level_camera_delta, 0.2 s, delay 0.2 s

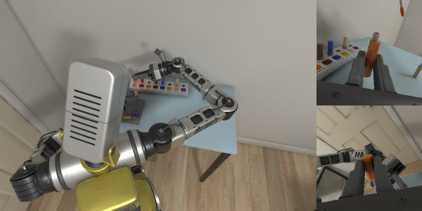R -85 712 630, -96 24 -15, -1 48 88, 16. L -89 849 617, 94 0 33, 33 0 -94, 15. Base. Camera 999, 3 84 55, 100 -3 0

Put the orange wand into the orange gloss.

R503501492550492534484 L500500500500500500485 B500500500
